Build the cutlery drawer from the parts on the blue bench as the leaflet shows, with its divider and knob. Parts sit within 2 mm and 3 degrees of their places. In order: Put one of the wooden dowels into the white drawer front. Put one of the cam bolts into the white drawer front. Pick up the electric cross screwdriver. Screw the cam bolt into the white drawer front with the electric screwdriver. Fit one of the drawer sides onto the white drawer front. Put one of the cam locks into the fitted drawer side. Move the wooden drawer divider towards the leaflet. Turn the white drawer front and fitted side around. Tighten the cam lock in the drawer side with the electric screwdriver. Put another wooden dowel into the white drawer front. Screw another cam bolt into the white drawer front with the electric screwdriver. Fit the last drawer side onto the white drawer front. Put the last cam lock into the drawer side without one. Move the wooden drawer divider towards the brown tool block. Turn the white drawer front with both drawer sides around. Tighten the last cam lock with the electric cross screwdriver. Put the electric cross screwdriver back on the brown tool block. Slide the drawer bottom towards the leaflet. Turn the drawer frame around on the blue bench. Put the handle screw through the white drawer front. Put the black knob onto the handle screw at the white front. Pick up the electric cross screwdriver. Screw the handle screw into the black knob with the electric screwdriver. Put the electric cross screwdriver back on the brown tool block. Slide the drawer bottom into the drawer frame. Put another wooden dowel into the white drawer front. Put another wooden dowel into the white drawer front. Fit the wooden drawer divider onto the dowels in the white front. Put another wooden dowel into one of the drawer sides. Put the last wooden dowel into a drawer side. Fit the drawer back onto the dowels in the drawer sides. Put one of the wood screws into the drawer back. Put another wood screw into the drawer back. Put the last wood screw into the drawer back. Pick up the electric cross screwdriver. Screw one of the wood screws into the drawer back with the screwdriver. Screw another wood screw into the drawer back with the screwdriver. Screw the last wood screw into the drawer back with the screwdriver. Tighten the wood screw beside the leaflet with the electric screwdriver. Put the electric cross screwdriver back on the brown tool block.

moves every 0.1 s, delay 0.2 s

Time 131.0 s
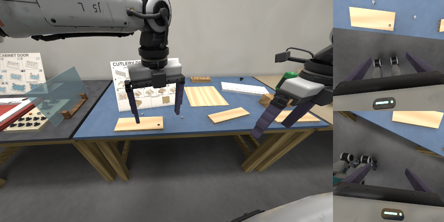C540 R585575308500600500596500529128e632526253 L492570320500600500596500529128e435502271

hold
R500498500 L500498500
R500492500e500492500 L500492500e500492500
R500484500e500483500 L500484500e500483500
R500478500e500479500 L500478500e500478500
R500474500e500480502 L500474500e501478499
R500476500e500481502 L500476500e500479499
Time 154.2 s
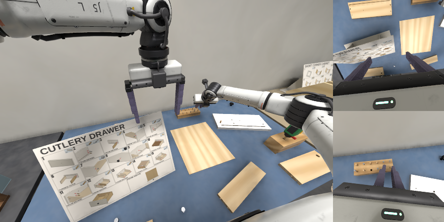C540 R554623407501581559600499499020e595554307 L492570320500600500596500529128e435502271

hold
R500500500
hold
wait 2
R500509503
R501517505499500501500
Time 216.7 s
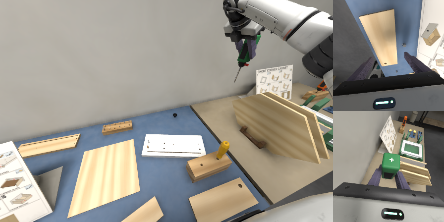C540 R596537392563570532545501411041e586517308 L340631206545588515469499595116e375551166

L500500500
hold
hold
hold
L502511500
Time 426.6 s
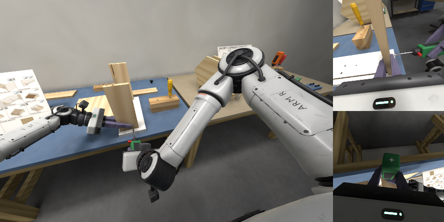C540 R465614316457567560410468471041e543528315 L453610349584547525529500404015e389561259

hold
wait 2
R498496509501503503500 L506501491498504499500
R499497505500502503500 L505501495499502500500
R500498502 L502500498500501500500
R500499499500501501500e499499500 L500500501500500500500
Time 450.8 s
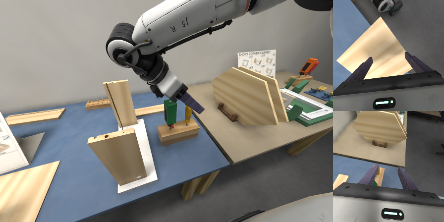C540 R524562328567570525535500406071e548489295 L371609247500600500478500403120e372547172

hold
R500500500
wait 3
L502498503
L505494510501500500500
L509489518
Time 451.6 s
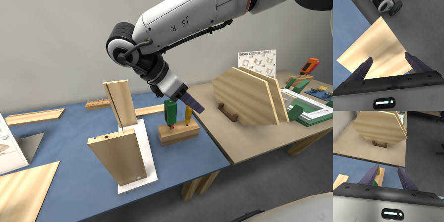C540 R524562328567570525535500406071e548489295 L371609248500600500478500403120e371547173

L513484524502499499500
L519480529502499499500
L525476533502499499500
L531473535502499499500
L537470536502500498500
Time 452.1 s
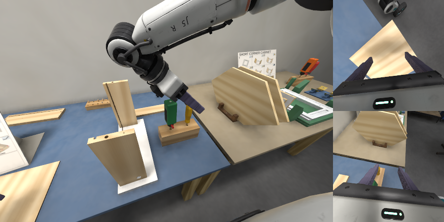C540 R524562328567570525535500406071e548489295 L378601260500600503479503402120e367542186

L543469534502500498500
L547468530
L551468525
L553469519500501499500
L553472512
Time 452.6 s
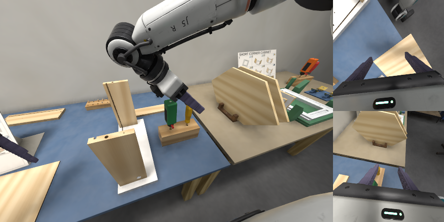C540 R524562328567570525535500406071e548489295 L401584277502600505480506402120e365532212

L552475507499500499500
L548478502498501500500
L543481498497501500500
L538485495498501500500
L531488494498501501500
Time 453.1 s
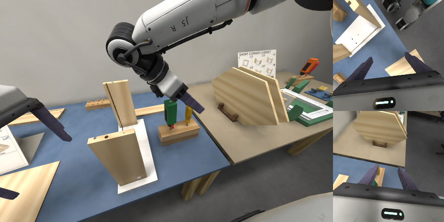C540 R524562328567570525535500406071e548489295 L429570282501600503478503402120e374520234

L524491494
L516494496499500500500
L509497497499500500500
Le502501504
hold
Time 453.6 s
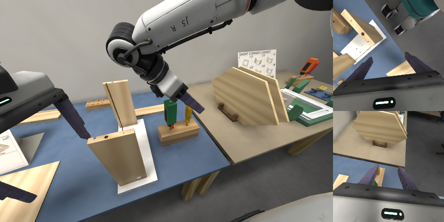C540 R524562328567570525535500406071e548489295 L443564279500600500478500403120e380514242

hold
hold
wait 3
L499500501
hold
hold
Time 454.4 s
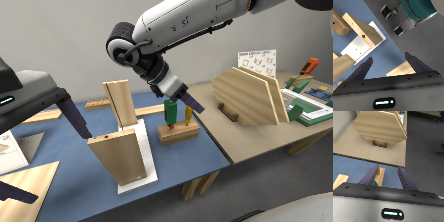C540 R524562328567570525535500406071e548489295 L443564279500600500478500403120e380515243

hold
R508500508
R516501516
R524501524 L501500500
R529501530
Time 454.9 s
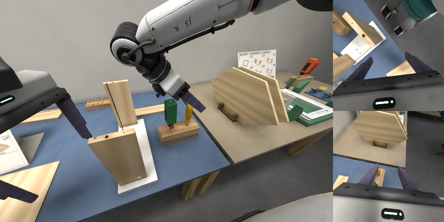C540 R528562332567570525535500406071e551489296 L443564279500600500478500403120e380515243

R531501532
R530501530
R524500524e515503502
R516500517e509501500
R508500509
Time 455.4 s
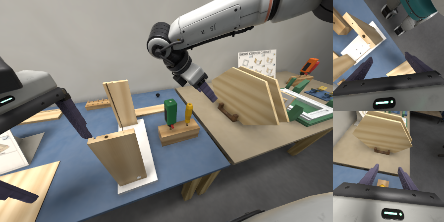C540 R543562347567571524535499406071e563492299 L443564279500600500478500403120e380515243

hold
hold
hold
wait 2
R499499501
hold
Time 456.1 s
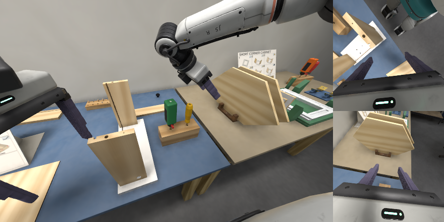C540 R545562349567570525535500406071e564492299 L443564279500600500478500403120e380515243

R500500500
hold
hold
L505488502500506500460
L511476504500512500460e512480504
L516468505500515500460e518473505
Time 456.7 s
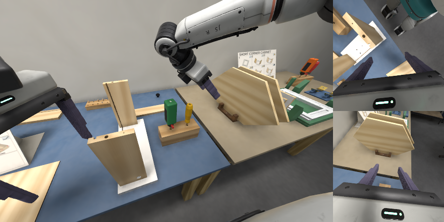C540 R545562350567570525535500406071e564492299 L444562279500600500474500403120e381514243

L518463505500517500460e521471504
L519462506500518500460e523469501
L518463506500518500464e523471500
L515468504501515500500e520477499
L512475503501515499500e517480496
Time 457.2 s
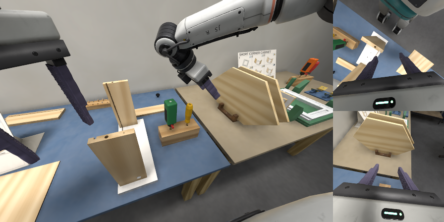C540 R545562350567570525535500406071e564492299 L453543282499600499445499417068e393498245

L507486502500527499500e510487496
L502496501500541500500e504495498
L500500501500547500500e500501501
L499501501500548500500e499500500
L500500500500549500500e500498497
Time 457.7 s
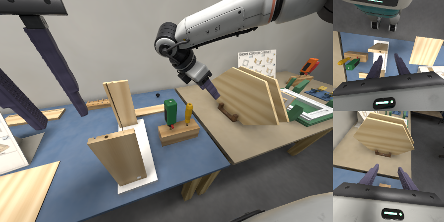C540 R545562350567570525535500406071e564492299 L457536283500600500407500462045e398492244

L500500499500549500500e499500499
L500500500500549500500e499500499
L500500501500549500500e499501500
L500500500500548500500e499501500
L501502500500546500500e500501501
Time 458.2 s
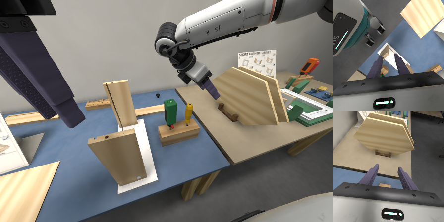C540 R545562350567570525535500406071e564492299 L457536283500600500415500552045e398492244

L508508502500533499500e503499502
L516516505500519499500e507500508
L522522507500515500500e511503515
L525525508500515500500
L522522507500513500500
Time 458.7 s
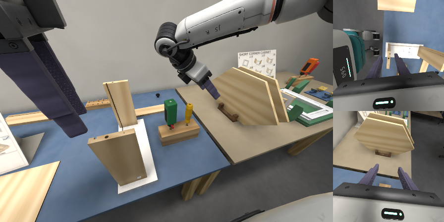C540 R545562350567570525535500406071e564492299 L463542285500600500456500590045e400493247

L517517505500510500500
L509509503
L503503501501502499500
hold
hold
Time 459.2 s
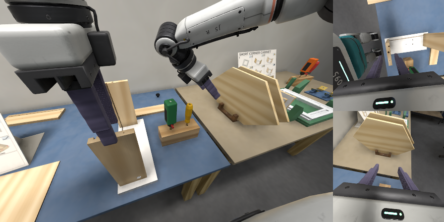C540 R545562350567570525535500406071e564492299 L470549287500600500470500595045e405495253

hold
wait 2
L499511501499499500500
L499522501
L499528501
L499530501500499500500
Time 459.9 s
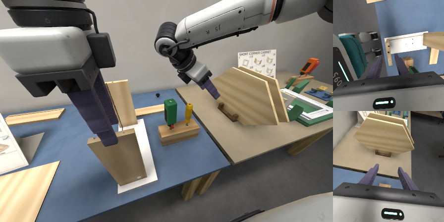C540 R545562350567570525535500406071e564492299 L470553287500600499470501595045e403497254

L500529501
L500526501e498506504
L499519500
L500512500
L500506500
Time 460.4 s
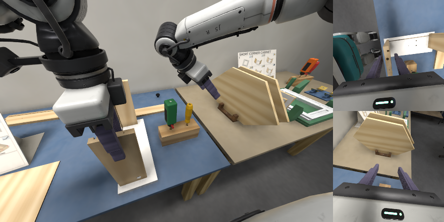C540 R545562350567570525535500406071e564492299 L470568288500600499469501595045e401502257

hold
hold
L500500500500500501460
L500500500500500501460
L500500500500500500460
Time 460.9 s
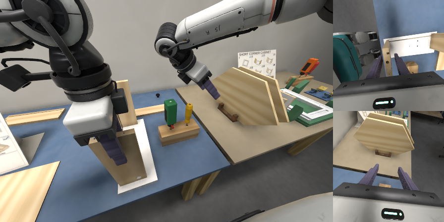C540 R545562350567570525535500406071e564492299 L470570288500600499469501595045e401502257

hold
hold
L500500500500500500477
hold
hold
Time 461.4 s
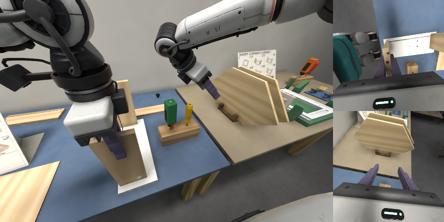C540 R545562350567570525535500406071e564492299 L470570288500600500470500595015e401502257

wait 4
L500492500
L500484500
L500478500
L501477501
L501477503
L499474503507500501500
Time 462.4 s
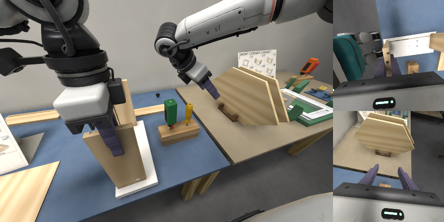C540 R545562350567570525535500406071e564492299 L470564287501600493469507595015e403501257

L494474501506502497500
L489476501505504492500
L485478501505505489500
L483479501504505489500
L480485500505505489500
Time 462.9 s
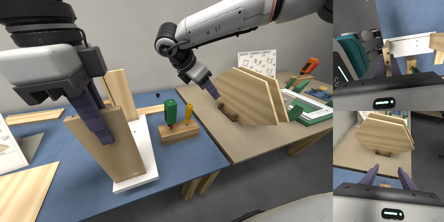C540 R545562350567570525535500406071e564492299 L466552287513599494475509597015e395502252

L477492500505505489500e470517476
L475495500505505488500e471519475
L475495500506505488500e473521475
L476496500507505488500e475522475
L477498500507505487500e478523475
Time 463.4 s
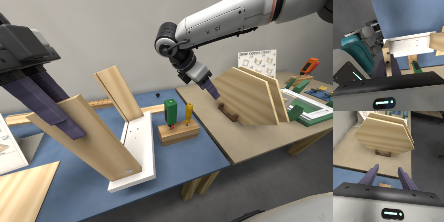C540 R545562350567570525535500406071e564492299 L453549286534594492489512599015e381513242

L481503500507505486500e480525476
L485509501507504486500e483525478
L489515501507504486500e485525479
L492519500507505485500e487525479
L494521500507505484500e489525480
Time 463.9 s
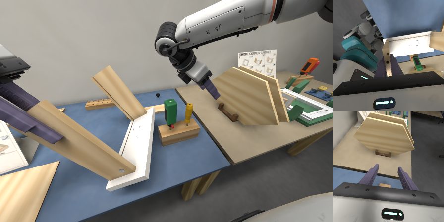C540 R545562350567570525535500406071e564492299 L443554286554584492500509600015e371526232

L494521500507505484500e490525479
L494518500507504485500e492521480
L495514500507503486500e494517482
L497507501
L500500500505501493500
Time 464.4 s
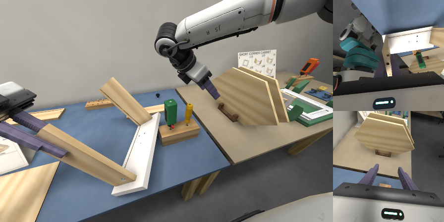C540 R545562350567570525535500406071e564492299 L440566286570571490510503599015e367537224

hold
L501499500501500497500
L500497500502500497500
hold
hold
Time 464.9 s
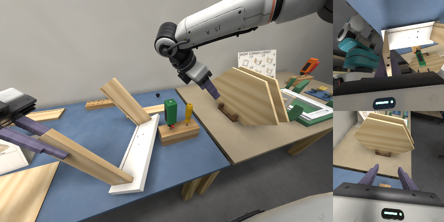C540 R545562350567570525535500406071e564492299 L440567286572568491511501599015e367538223

hold
hold
hold
L501501501501499491500
L502504501501499484500
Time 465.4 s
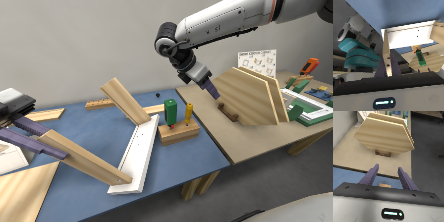C540 R545562350567570525535500406071e564492299 L440567286573568490512501599015e367538223

L503506500501500480500
L503506499501501481500
L503507499501500486500
L501507499501500492500
L497509500
